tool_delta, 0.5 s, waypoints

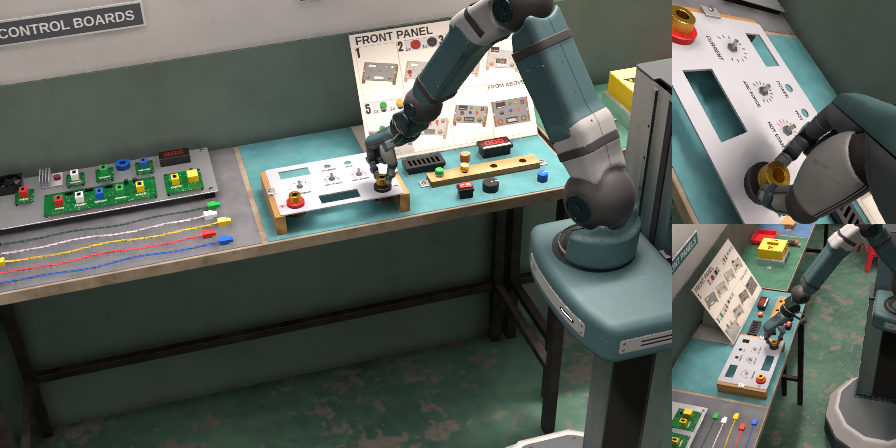R 34 1038 1707, 0 100 -1, -62 1 79, 9, tips 15 31 124, 15 65 125, 7 45 63. Base. Camera 1117, -4 56 83, 100 6 0

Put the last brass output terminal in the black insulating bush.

R500500500500500500507t493496500i507504500m500500503
